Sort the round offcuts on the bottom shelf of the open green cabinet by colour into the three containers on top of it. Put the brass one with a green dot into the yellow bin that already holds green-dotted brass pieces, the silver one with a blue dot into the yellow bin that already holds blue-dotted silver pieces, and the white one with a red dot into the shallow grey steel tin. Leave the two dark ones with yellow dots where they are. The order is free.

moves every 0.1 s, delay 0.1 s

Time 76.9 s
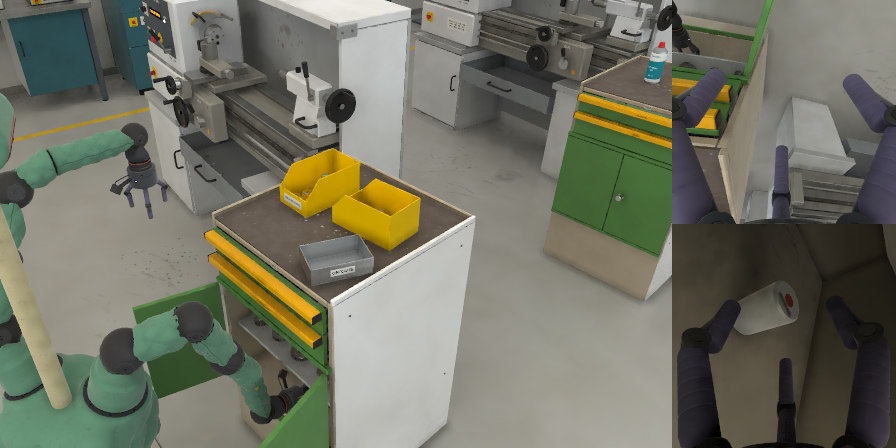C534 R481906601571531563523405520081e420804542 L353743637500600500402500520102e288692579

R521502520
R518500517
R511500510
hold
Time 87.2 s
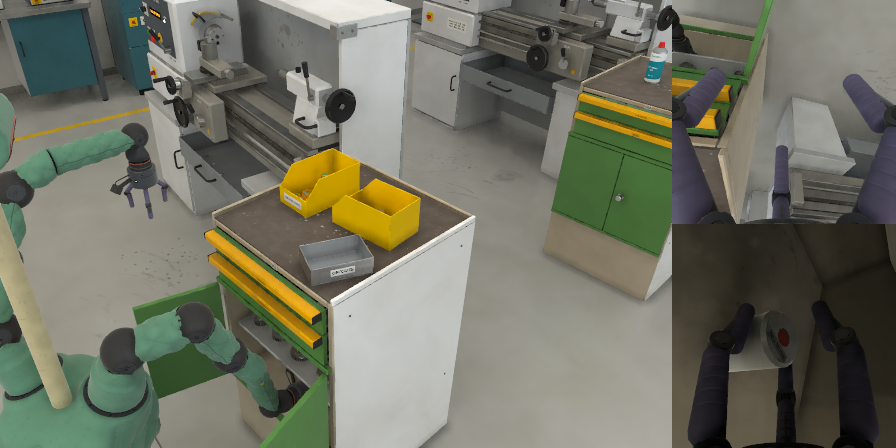C534 R486906605571531563523405521057e421805544 L353743638500600500402500520102e288692579

R458494465496502504500e490476485
R452491461493503506500e490466485
R450487460490503509500e499456488
R452482461487503511500e507447492
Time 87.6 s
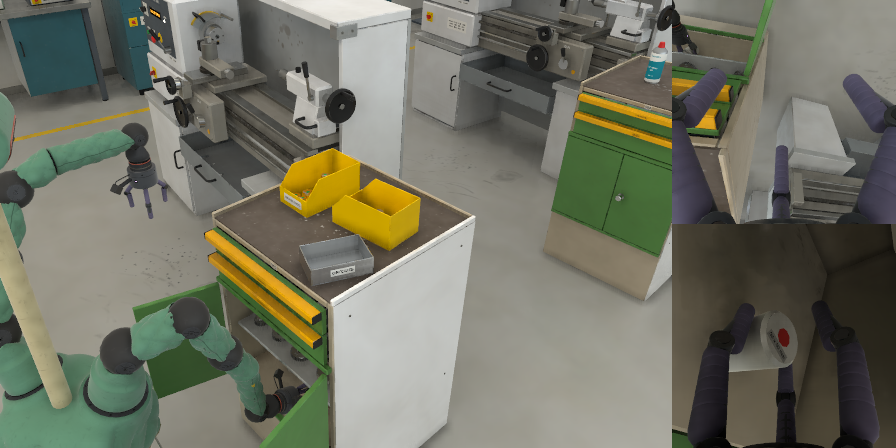C534 R473904595571537560528407525057e419797540 L353743637500600500402500520102e288692579

R458475464486502512500e516440495
R462469467485501513500e511436495
R468463470485499513500e503433492
R472458473484497512500e497430491
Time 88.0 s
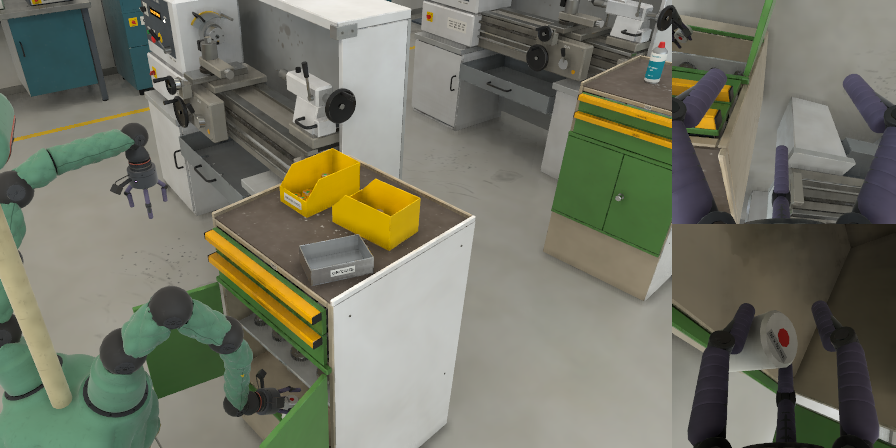C534 R458897582566556550542417538057e422777537 L353743638500600500402500520102e288692580

R476453475484496512500e491425489
R479447477484494513500
R482441478484493514500
R484437479485491514500
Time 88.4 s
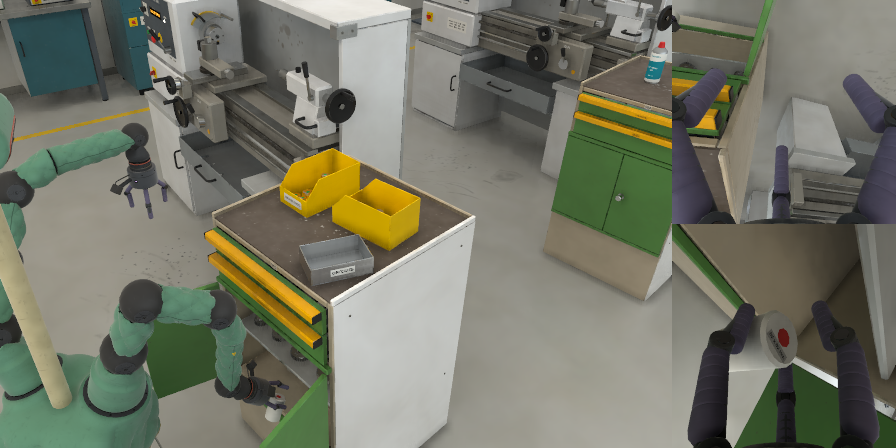C534 R449882572554574540551434555057e420750533 L353743638500600500402500520102e289692580

R485435480486490514500
R486434481488488513500
R487437483490489513500
R489446486493491510500
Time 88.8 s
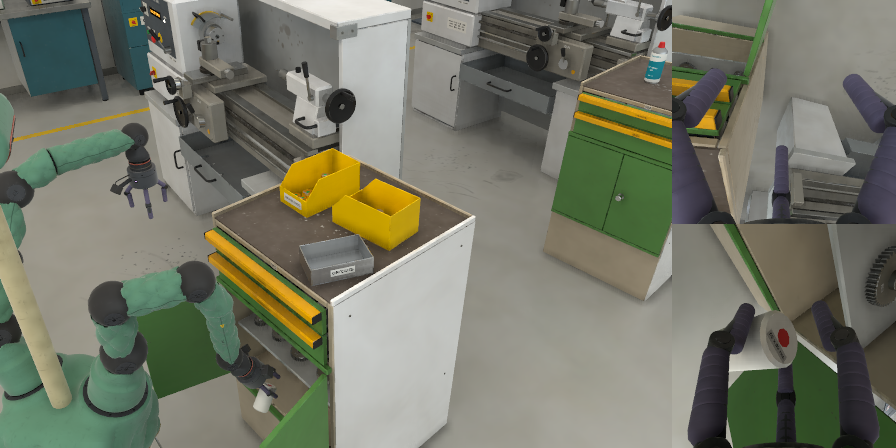C534 R444860565537588531553453571057e410722525 L353743638500600500402500520102e289692580

R491456490495493508500
R493463491497494506500e493465490
R495467493497495505500e505467495 Le501502501
R496474494498496504500e509473498
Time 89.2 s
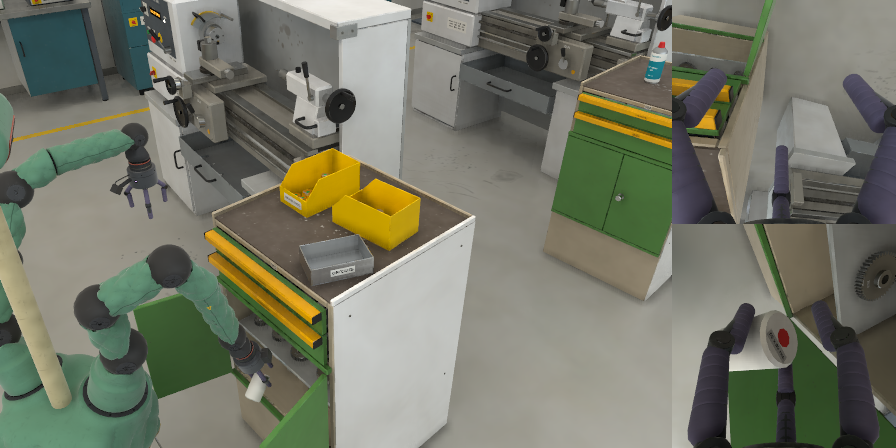C534 R441843561525593527550464579057e401707519 L353743637500600500402500520102e289692580

R497480496e508480499
R497484496499498502500e507484499
R497485497e505485499
R498484497499499501500e505486499
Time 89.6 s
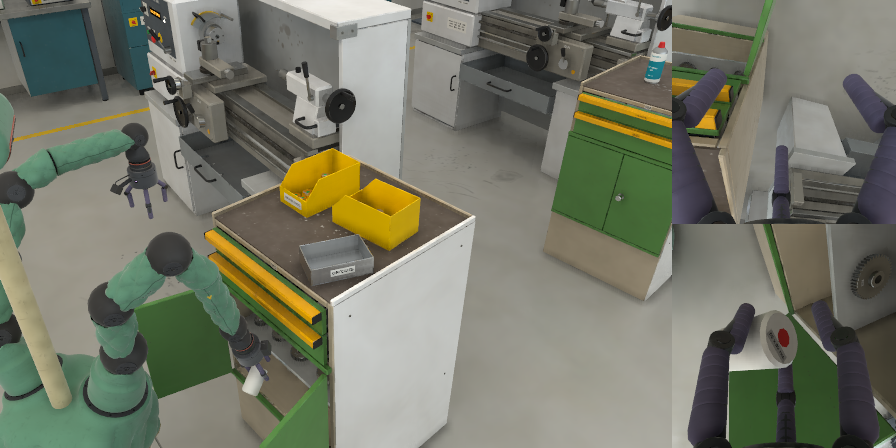C534 R439836560520594526548467581057e403698518 L353743637500600500402500520102e289692580

R498484497500499501500e506485500
R497485497500498501500e505486499
R496486498500498502500e500488497
R496486497e496490496
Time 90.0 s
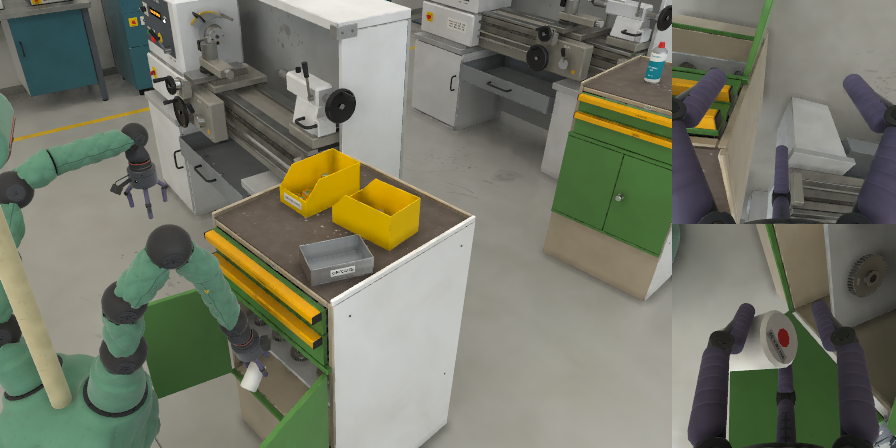C534 R439831559518595526547468582057e404693517 L353743638500600500402500520102e289692580

R497477495499499501500
R495459493499498502500
R493442493499497502500
R491433494500498501500e429484467
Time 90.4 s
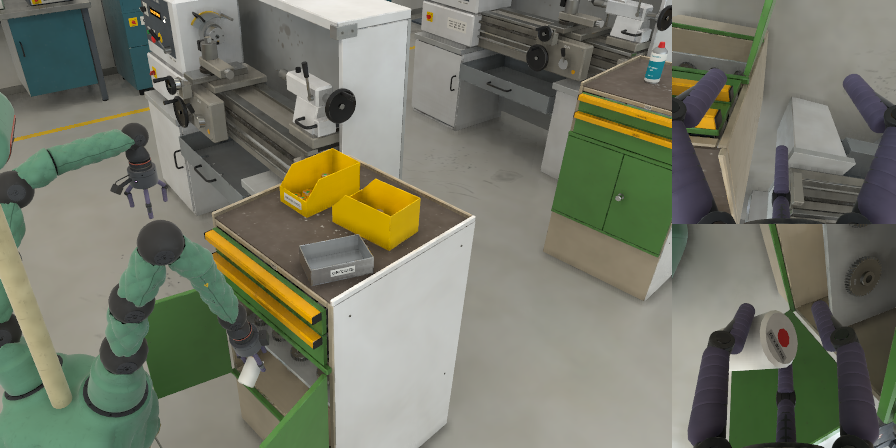C534 R438823558516595526547469583057e398688514 L353743638500600500402500520102e288692580

R492431497502499500500e429492466
R493430499504500499500e432501467
R494429501505501498500e438504467
R494429503507502497500
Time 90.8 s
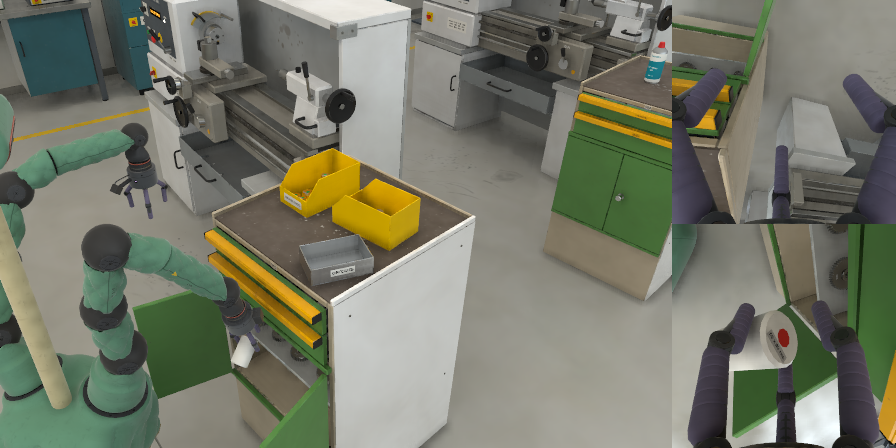C534 R435800556516595528545468583057e373684502 L353743638500600500402500520102e289693580

R494429504508502496500
R494429504508502496500
R494429504508503496500
R495429505509503495500
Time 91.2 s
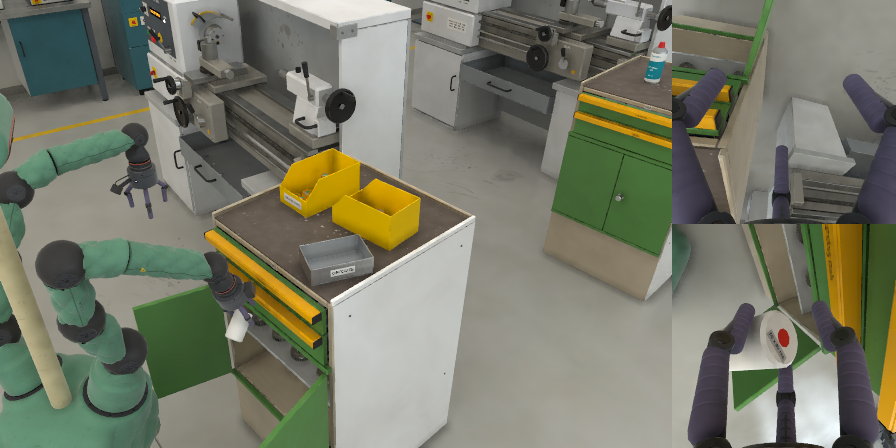C534 R433776558521591535546459579057e354686490 L353743638500600500402500520102e289692580

R498429506510504495500
R503429507510505494500
R511431509510507493500
R520434511511510492500
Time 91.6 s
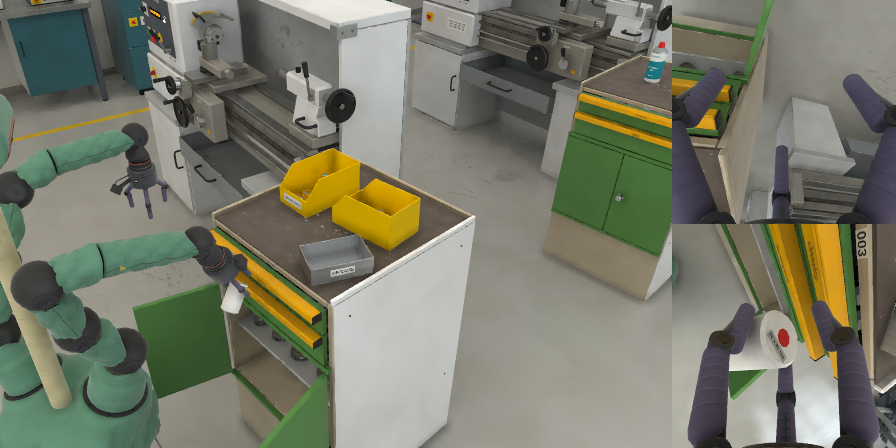C534 R433751560528586543547448572057e348690479 L353743637500600500402500520102e289692580

R530440514512512491500
R540447516512514490500
R548456517512516489500
R555466518511517488500
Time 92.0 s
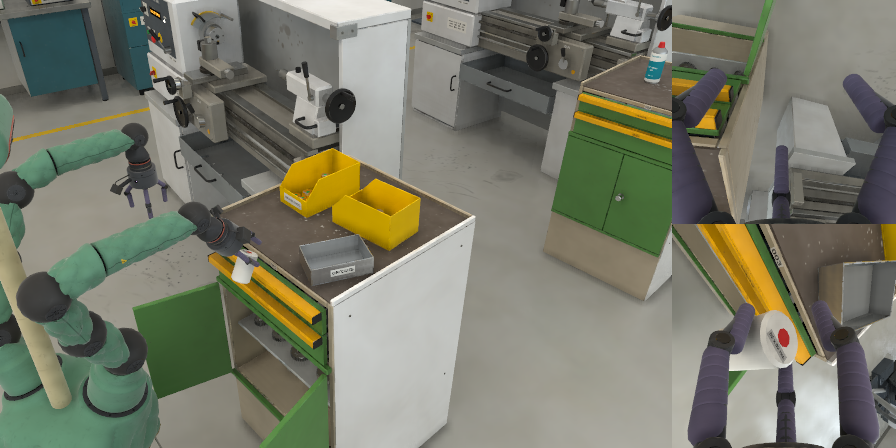C534 R443730564543576549550435557057e354692474 L353743637500600500402500520102e289692580

R559474518511518488500
R562482518509518488500
R564486517509519488500
R565489517508519487500
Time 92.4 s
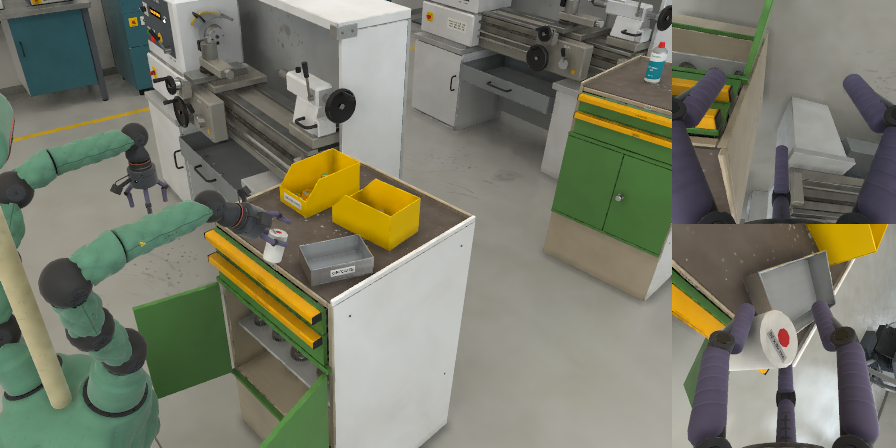C534 R463721571562563547550422537057e363688482 L353743638500600500402500520102e289692580

R563494517507517487500
R559503517505514488500
R550513515504510489500
R540522512503506491500
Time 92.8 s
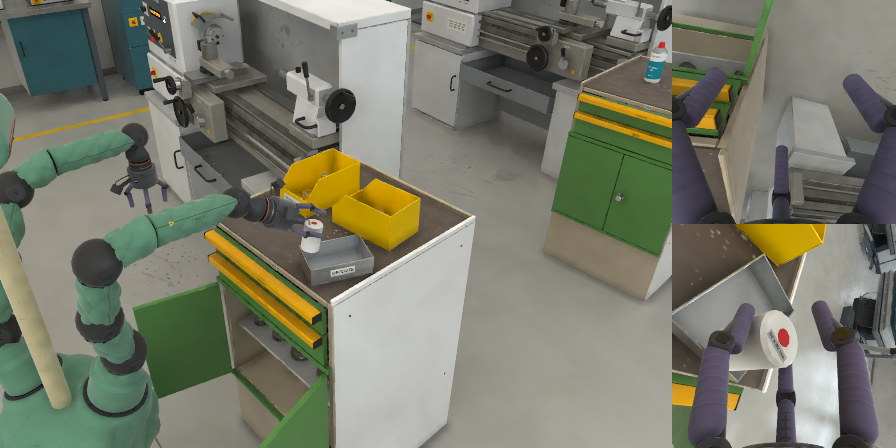C534 R486719578579549536545413520057e375685495 L353743638500600500402500520102e289692580

R526522508503503494500
R513514504
R503505501501500498500
hold
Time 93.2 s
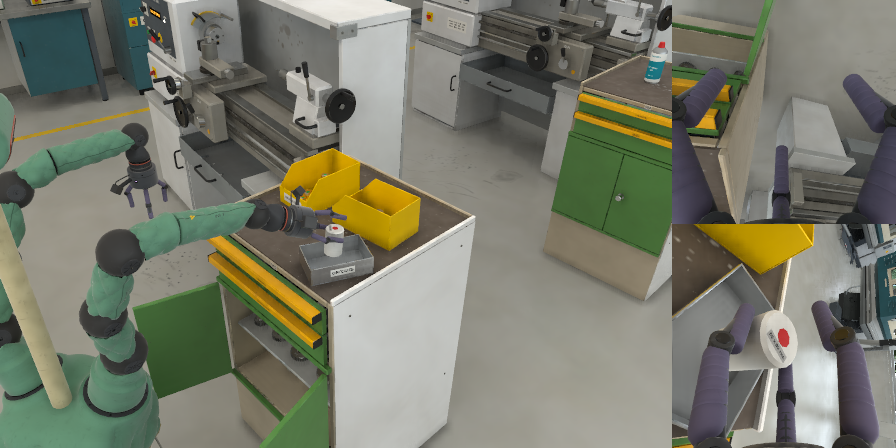C534 R498726582585541534539409515057e382686503 L353743638500600500402500520102e288692579

hold
hold
hold
hold
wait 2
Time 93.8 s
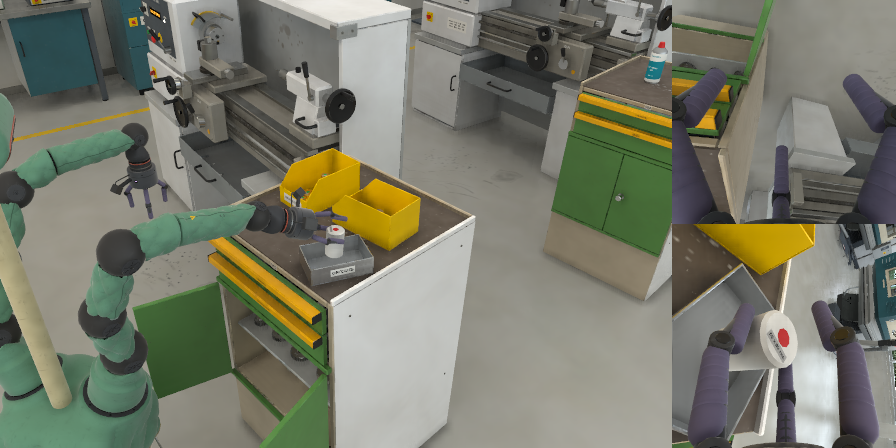C534 R498727582585541534538409515057e382687503 L353743638500600500402500520102e289692580

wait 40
R501508500500498500500
R503517501500497500500
R504523502
R504521502500498500500
R502516502
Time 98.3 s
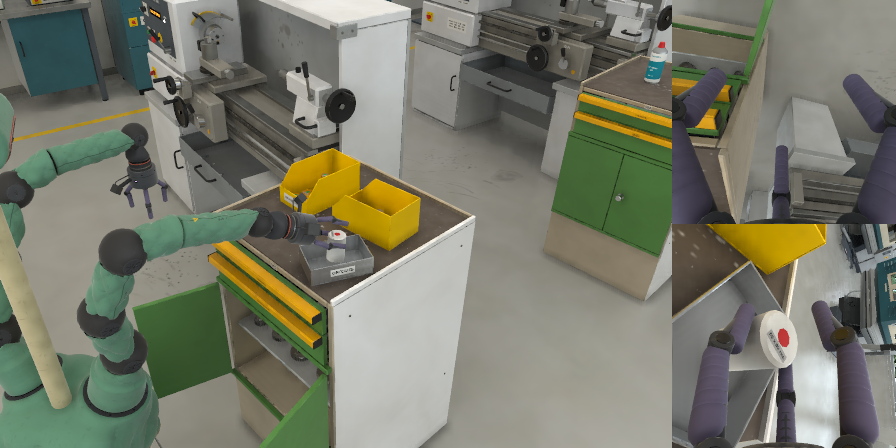C534 R499732582584541536538409516057e383687505 L353743638500600500402500520102e289692580

R502513501
hold
R499502499500500500514
hold
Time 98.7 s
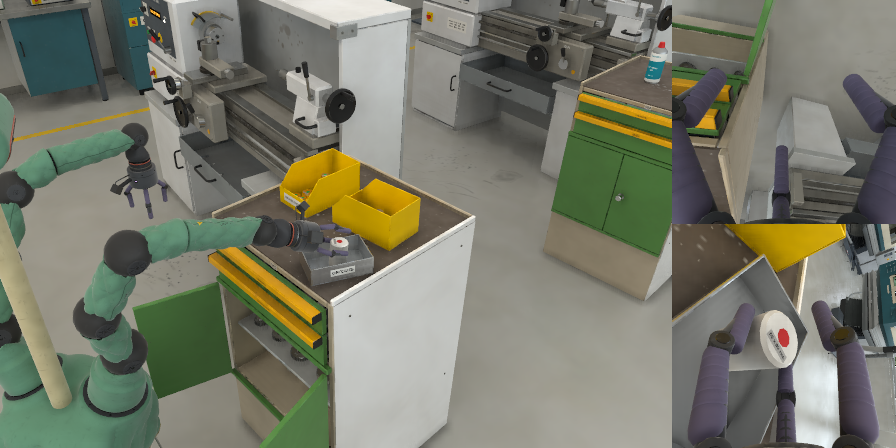C534 R501738583584541537537409516057e384690507 L353743638500600500402500520102e289692580

hold
hold
hold
hold
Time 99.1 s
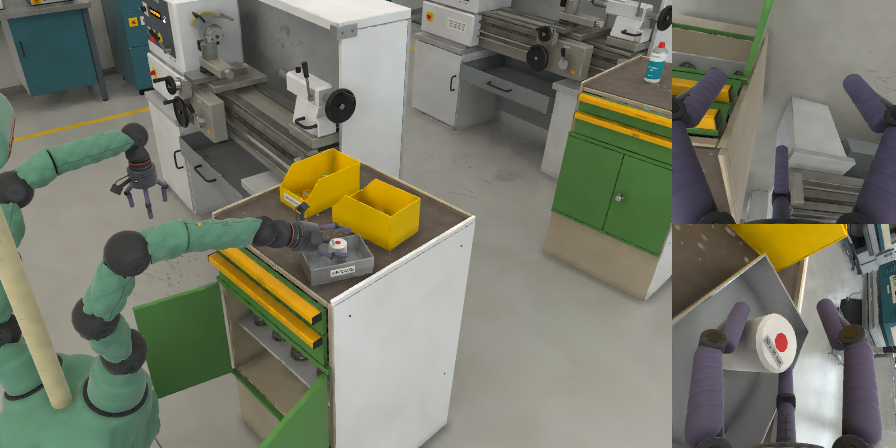C534 R501738583584541537538409516071e384690507 L353743637500600500402500520102e289692580

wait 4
R498498499
hold
hold
R493487496e494501495
R486476493e487500489
R471466487499500502500e478496478
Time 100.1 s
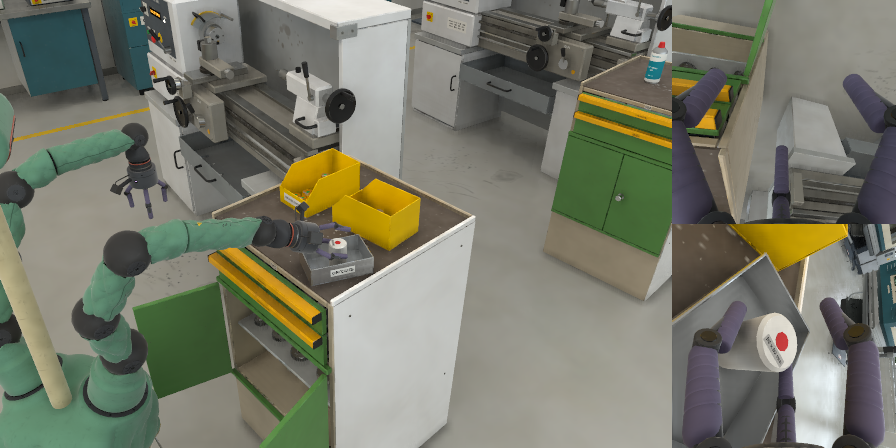C534 R500738583584541536538409516071e384690506 L353743638500600500402500520102e289692580

R457467482498499505500
R444476481497496507500
R437488481496492509500
R433503485494488511500
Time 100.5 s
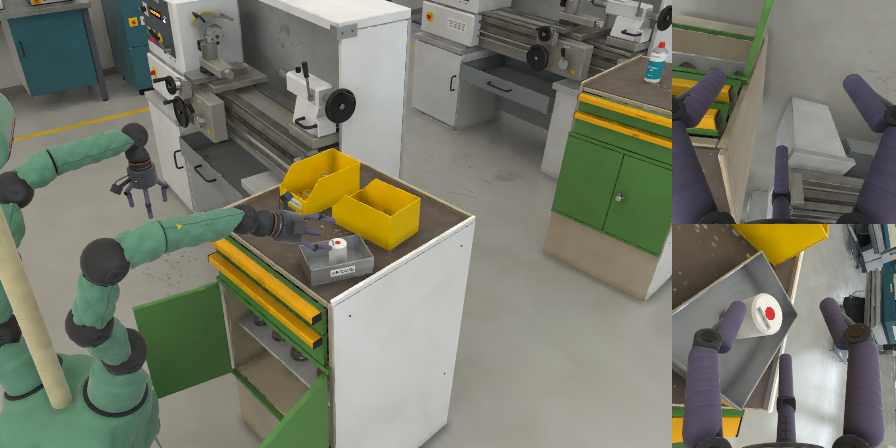C534 R487727578581545537541411518071e374688496 L353743637500600500402500520102e289692580

R431513488493485512503
R431520491492482512500
R431522492492481512505
R433526492492481512500
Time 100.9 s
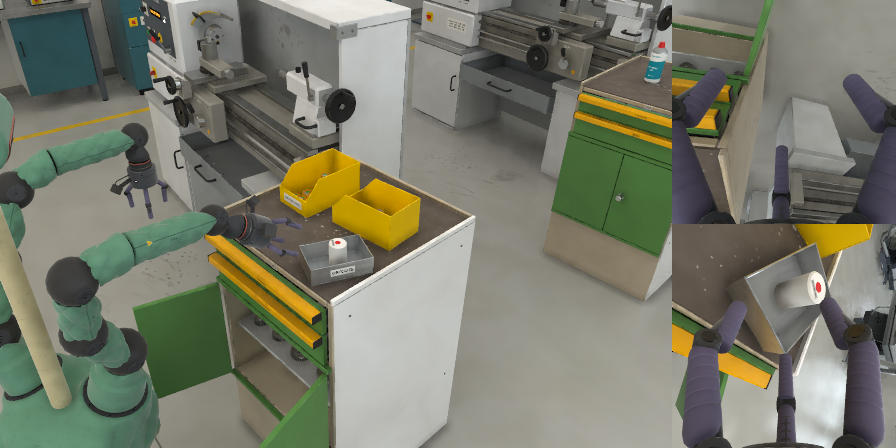C534 R464730573568557545548418532071e362690482 L353743637500600500402500520102e289693580

R435531492491481512500
R440538493489481512500
R445544493488482512503
R452552494487482512500
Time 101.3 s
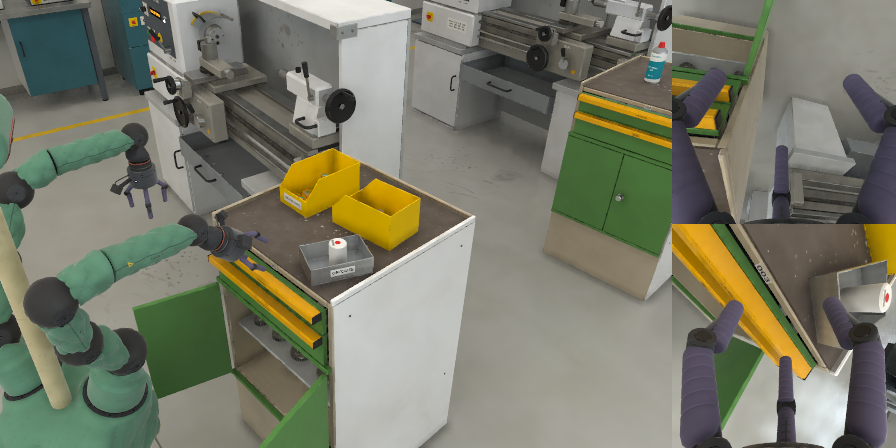C534 R441741570549570551548429551076e356695472 L353743637500600500402500520102e289693580

R459558494487483511500
R468563495487484511500
R476566495487486510504
R485568496487487509500
